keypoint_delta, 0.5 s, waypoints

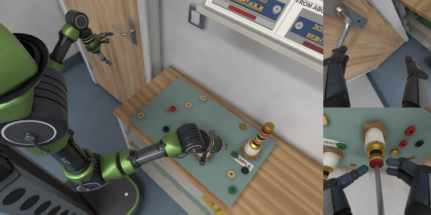R 169 835 392, 11 88 47, -96 -3 29, 36, tips 0 -27 129, 12 26 131, -12 26 131. L -282 778 883, 37 76 54, -3 59 -81, 126, tips 0 75 145, 12 -74 147, -12 -74 147. Base. Camera 1775, -2 83 56, 100 2 0

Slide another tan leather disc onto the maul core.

R444490507524503468522510488t500499500i500500500m500500500 L500500500 B500500500
